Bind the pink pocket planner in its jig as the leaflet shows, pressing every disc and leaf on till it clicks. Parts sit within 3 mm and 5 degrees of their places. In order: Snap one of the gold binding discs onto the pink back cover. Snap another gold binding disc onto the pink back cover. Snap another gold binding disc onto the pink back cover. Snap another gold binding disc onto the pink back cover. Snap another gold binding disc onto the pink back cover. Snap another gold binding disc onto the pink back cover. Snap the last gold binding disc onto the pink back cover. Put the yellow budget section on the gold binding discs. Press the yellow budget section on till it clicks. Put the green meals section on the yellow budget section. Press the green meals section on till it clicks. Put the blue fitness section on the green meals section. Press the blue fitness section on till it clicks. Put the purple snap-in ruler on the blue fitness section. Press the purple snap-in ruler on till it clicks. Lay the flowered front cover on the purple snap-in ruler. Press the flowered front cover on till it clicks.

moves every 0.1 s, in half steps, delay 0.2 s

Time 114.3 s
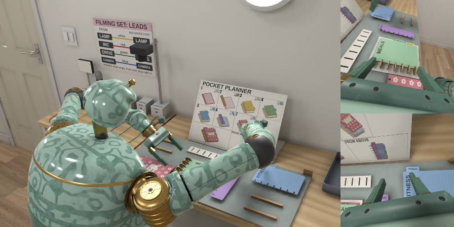C528 R577711545524585547589500454064e549640454 L489708550567562459447501415110e385653588

R556514503497514500500
R540512502
R520506501
hold
hold
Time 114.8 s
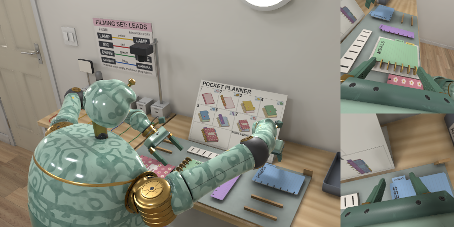C528 R589714546528586542583500444064e547645459 L489709550567562459447501415110e385653588

R500518503
R498536504
R497542503
R499534501
R500520500
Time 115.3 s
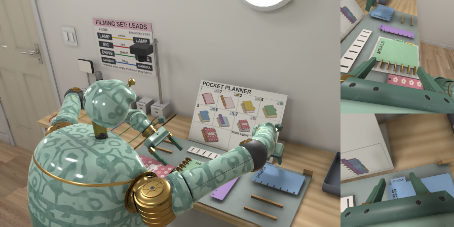C528 R589720547528586542583500445064e547649461 L489709550567562459447501415110e385653588

R499510499
hold
hold
hold
R500498500500498500460
R500498500500498500460
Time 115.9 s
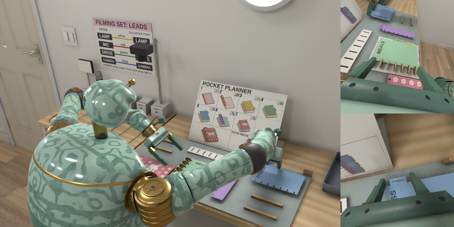C528 R589724547528586542583500445064e547652462 L489708550567562459447501415110e385653588

R499500499501500499460
R499500499501500499490
R499500499500500500490
R499500499500500500490
hold
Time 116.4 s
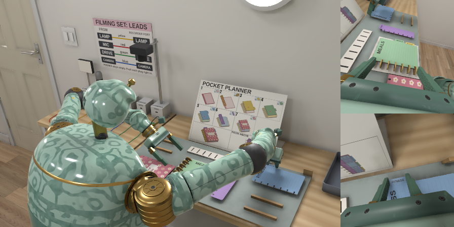C528 R589724547528586543584500445043e547652461 L488708550567562459447501415110e385653588

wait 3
R500486500
R499470499
R494454500500504500500
R489448502499510501500
R477458504499522501500
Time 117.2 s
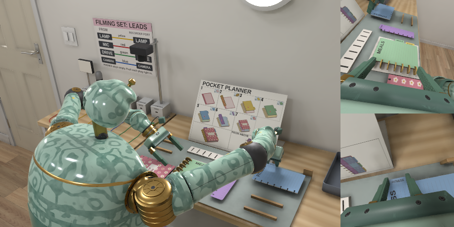C528 R589721547528586543584500445043e547650460 L489709550567562459447501415110e385653588

R466474506500532500500e488472513
R461488505500534497500e488482516
R461494505500534497500e486490520
R460498503500536500500
R460498500500536500500
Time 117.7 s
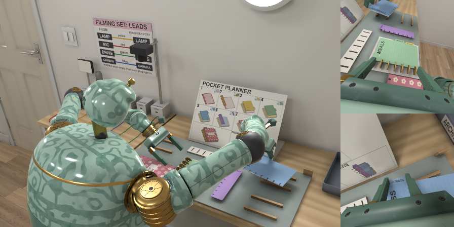C528 R581712548538586535568500426043e544642464 L488708550567562459447501415110e385653588

R459498499500536500500
R458498497500536500500
R458498497500534500500
R458498495500534500500
R457498490500536500500
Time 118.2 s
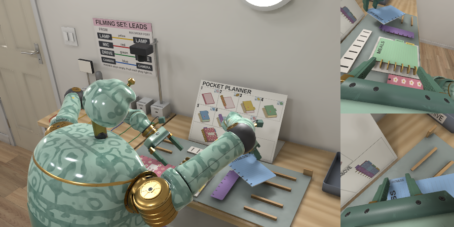C528 R571712549546586522542501409043e539639470 L489709550567562459447501415110e385653588

R455498492499536501500
R454498490499536501500
R453498489500534500500
R451498487500534500500
R450498486500536500500
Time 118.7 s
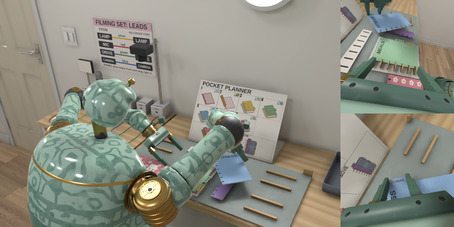C528 R559712547551586505509501400043e532637478 L489709550567562459447501415110e385653588

R450498486499536501500
R447498486499534501500
R446500484500534500500
R444502483500536500500
R442506482500536500500
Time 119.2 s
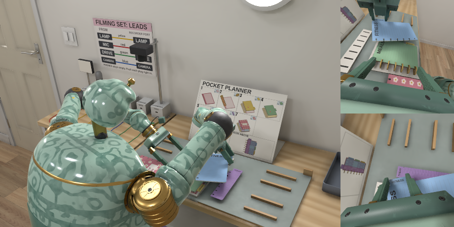C528 R546712543549586489476501403043e525636484 L489709550567562459447501415110e385653588

R444512483500534500500
R457516488499524501500
R474514491499516501500
R488508495
R495502497501502501500
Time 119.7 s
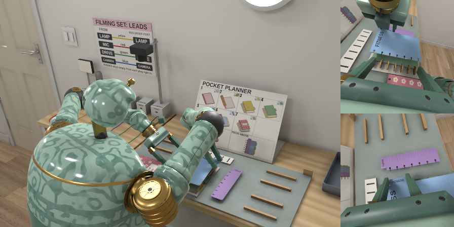C528 R532715539544586474448501415043e519638489 L488709550567562459447501415110e385653588

hold
hold
R497508500499500501500
R493518501498498504500
R493516501
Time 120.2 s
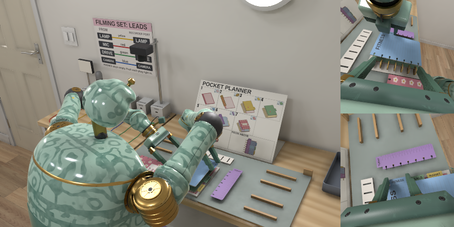C528 R530716539542586473445501417043e518639489 L489708550567562459447501415110e385653588

R499508501
R500506500
R500506500
R501506501
R501506501
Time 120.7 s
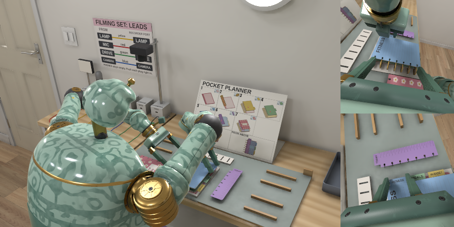C528 R529720539541587473445499416043e518641490 L488708550567562459447501415110e385653588

R500504500
R497502497
R497502497e507510499
R499504499e507514499
hold
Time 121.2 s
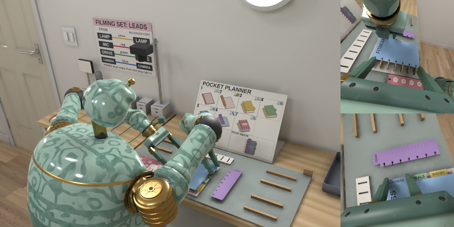C528 R529722539541587473446499416043e518643490 L489709550567562459447501415110e385653588

hold
hold
hold
R499498499500500500510
hold
hold
